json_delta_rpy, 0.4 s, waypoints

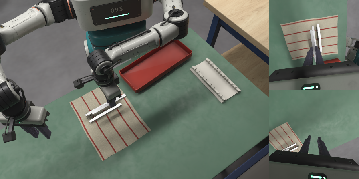R 542 -358 996, 0 0 -100, -31 -95 0, 32. L 453 -106 939, -1 0 -100, -95 -31 1, 11. Camera 922 -88 1763, -52 9 -85, 24 97 -5

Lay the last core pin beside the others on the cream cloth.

{"right": {"position": {"x": 0.1, "y": 0.2, "z": 0.2}}, "left": {"position": {"x": -0.4, "y": -23.7, "z": -40.9}, "rotation": {"roll": -0.5, "pitch": -0.4, "yaw": 0.0}, "grip": 0.00}}
